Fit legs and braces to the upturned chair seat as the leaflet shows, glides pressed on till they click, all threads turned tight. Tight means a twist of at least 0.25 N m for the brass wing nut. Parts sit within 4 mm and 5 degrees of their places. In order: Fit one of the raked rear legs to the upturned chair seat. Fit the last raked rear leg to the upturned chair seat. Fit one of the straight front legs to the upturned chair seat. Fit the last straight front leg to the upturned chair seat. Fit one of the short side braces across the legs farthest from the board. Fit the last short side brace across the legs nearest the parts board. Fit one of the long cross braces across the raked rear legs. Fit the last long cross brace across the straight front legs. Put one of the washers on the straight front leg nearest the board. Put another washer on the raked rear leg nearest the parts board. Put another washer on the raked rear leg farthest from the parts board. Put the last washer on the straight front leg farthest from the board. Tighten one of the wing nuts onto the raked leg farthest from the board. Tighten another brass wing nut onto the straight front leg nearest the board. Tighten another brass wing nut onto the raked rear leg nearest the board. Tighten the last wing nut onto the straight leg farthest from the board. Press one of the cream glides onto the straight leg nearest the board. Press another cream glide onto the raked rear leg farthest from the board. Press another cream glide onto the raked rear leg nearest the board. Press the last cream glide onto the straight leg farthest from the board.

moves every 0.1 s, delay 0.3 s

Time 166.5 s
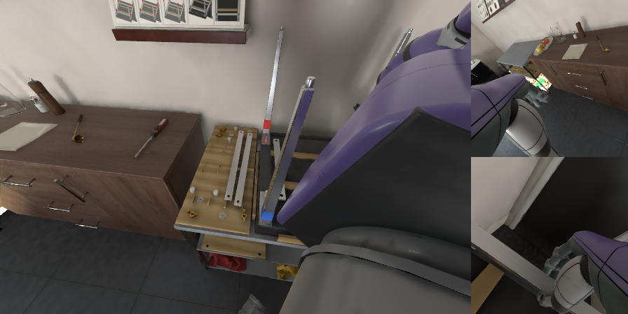C545 R622599341499600492599500485020t515529624i524565625m506565625r490542556e584488310 L371485207500600500576500435096t515512623i521394624m504394625r487393622e429481148 E450545

hold
hold
R500499499
hold
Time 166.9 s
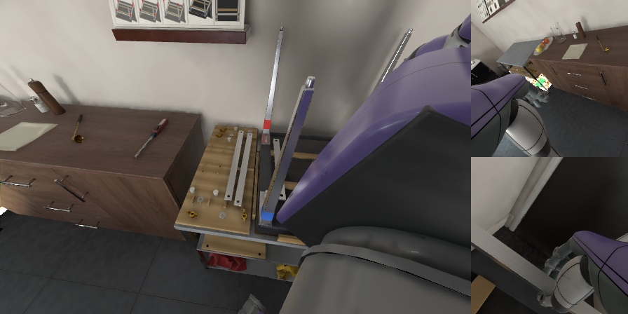C545 R627601340499600493599500485020t515529624i524565625m506565625r490542556e585490310 L371485207500600500576500435096t515512623i521394624m504394625r487393622e429481148 E450545

R500501500
R500503500501499500500
R500503500501499501500
R501503499
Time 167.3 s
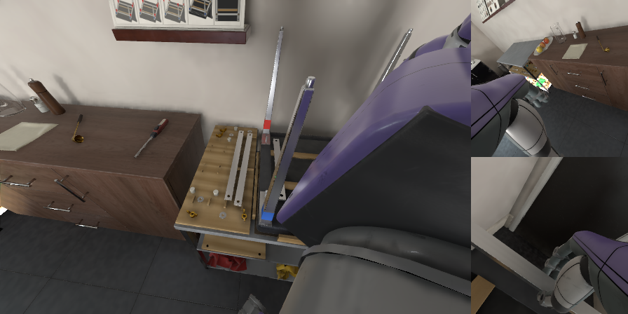C545 R627601340499600493599500485020t515529624i524565625m506565625r490542556e585490310 L371485207500600500576500435096t515512623i521394624m504394625r487393622e429481148 E450545

R500503499
R500503499
R500502499
R500501498
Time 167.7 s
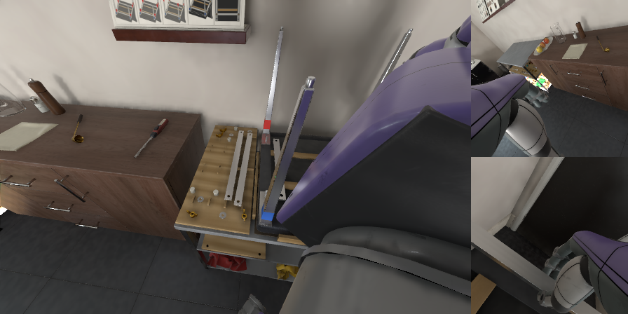C545 R627602340498600494599501486020t515529624i524565625m506565625r490542556e586491310 L371485207500600500576500435096t515512623i521394624m504394625r487393622e429481148 E450545

R499500499
R499500501
R500500502
R501500502
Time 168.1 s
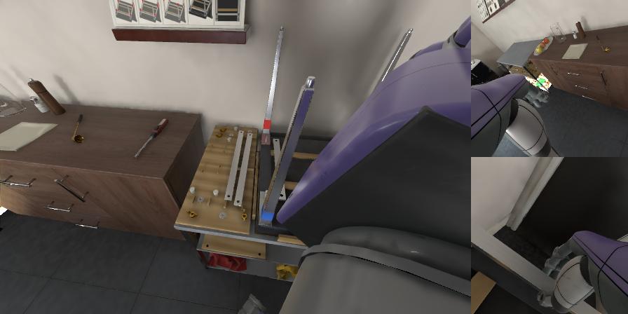C545 R627603339498600494599501486020t515529624i524565625m506565625r490542556e586491310 L371485207500600500576500435096t515512623i521394624m504394625r487393622e429481148 E450545

hold
R501500500
R500501499
hold
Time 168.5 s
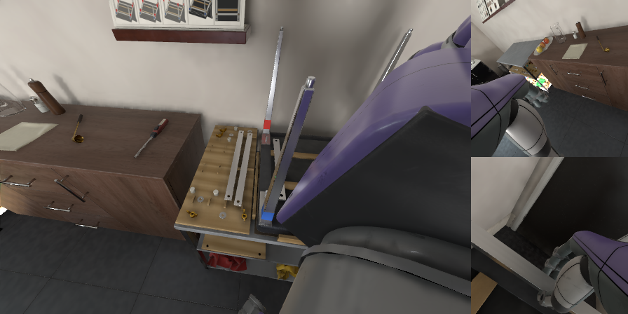C545 R627603340498600494599501486020t515529624i524565625m506565625r490542556e586492311 L371485207500600500576500435096t515512623i521394624m504394625r487393622e429481148 E450545

R499503499
R500505500
R500506500
R500505500
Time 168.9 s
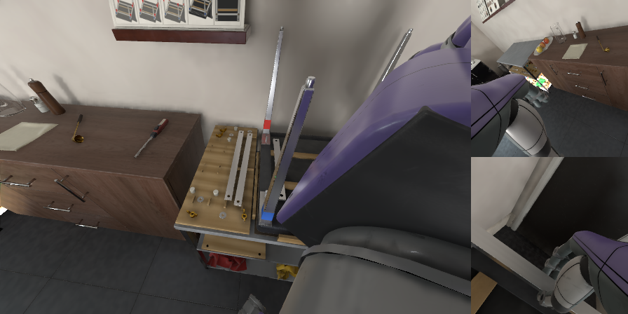C545 R627604340498600494599501486020t515529624i524565625m506565625r490542556e586492311 L371485207500600500576500435096t515512623i521394624m504394625r487393622e429481148 E450545

R500505500
R500505500
R500506499
R500506500
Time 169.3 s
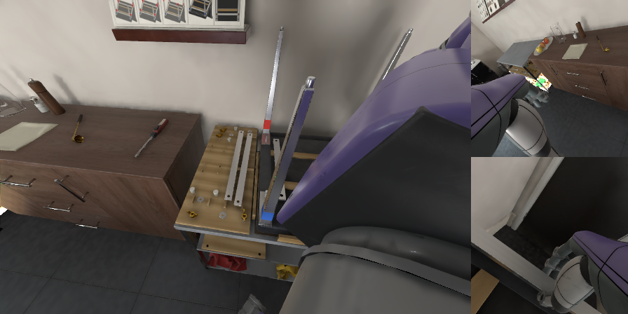C545 R627606340498600494599501486020t515529624i524565625m506565625r490542556e586494312 L371485207500600500576500435096t515512623i521394624m504394625r487393622e429481148 E450545

R500505500
R500505500
R500504500
R500504500
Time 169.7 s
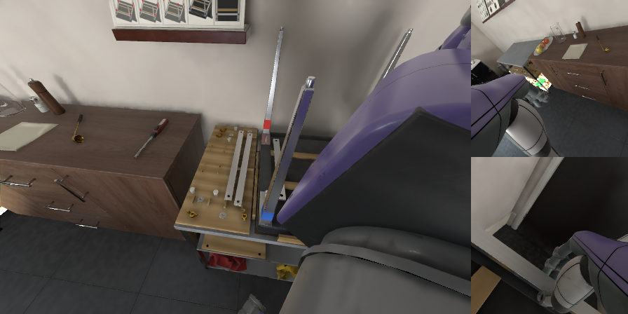C545 R627609340498600494599501486020t515529624i524565625m506565625r490542556e586496313 L371485207500600500576500435096t515512623i521394624m504394625r487393622e429481148 E450545

R500503500
R500503500
hold
hold
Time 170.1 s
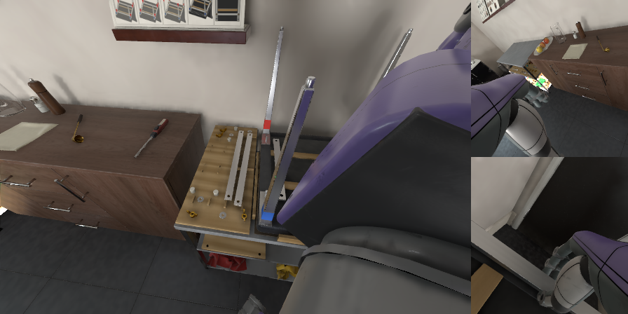C545 R627611340498600494599501486020t515529624i524564625m506565625r490542556e587497314 L371485207500600500576500435096t515512623i521394624m504394625r487393622e429481148 E450545

R499502500
hold
R500500500500500500500
hold
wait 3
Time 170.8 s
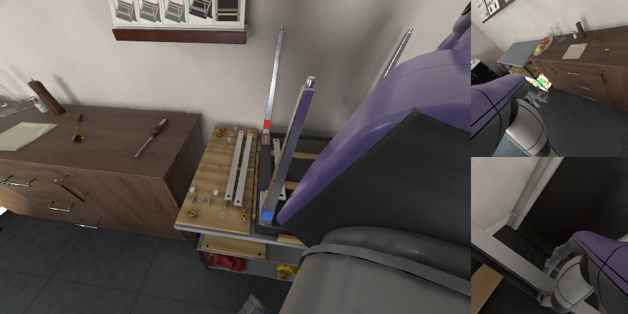C545 R627611340499600494599500486020t515529624i523564625m506564625r490542556e587497314 L371485207500600500576500435096t515512623i521394624m504394625r487393622e429481148 E450545

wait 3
Rt501523493i499489497m500490497r500501500
Rt500511497i499495499m500495499
Rt501500500i499500500m499500500r500499500
Rt500499500i500501500m500501500r500499500
Rt500499500i500502500m500502500
Rt500499500i500503500m500502500
Rt500498500i500504500m500503500
Rt500495500i500506500m500504500r500499504
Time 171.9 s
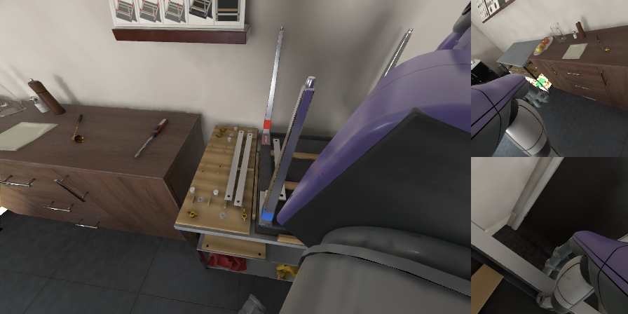C545 R627611340499600494599500486024t515526625i523565625m506566626r490542556e587497314 L371485207500600500576500435096t515512623i521394624m504394625r487393622e429481148 E450545

Rt500496500i501506500r500499505
Rt500498500i500502500r500499505
Rr500499506
hold
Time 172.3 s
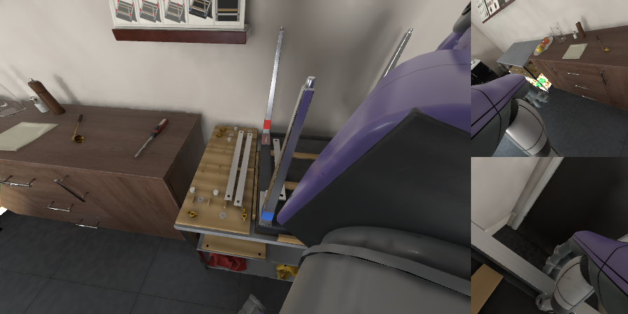C545 R627611340499600494599500486032t515523625i523571625m506570626r490541558e587497314 L371485207500600500576500435096t515512623i521394624m504394625r487393622e429481148 E450545

Ri500499500r500500503
R498490500500499500500
R495475501500498500500
R482470504499492502500
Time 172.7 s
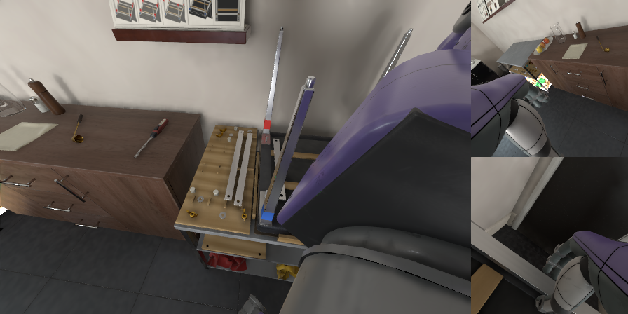C545 R627611340499600494599500486034t515522625i523572625m506571626r490540565e587497314 L371485207500600500576500435096t515512623i521394624m504394625r487393622e429481148 E450545

R464478508497482504500
R453490511494476506500
R453500513492474508500
R457504514491474508500
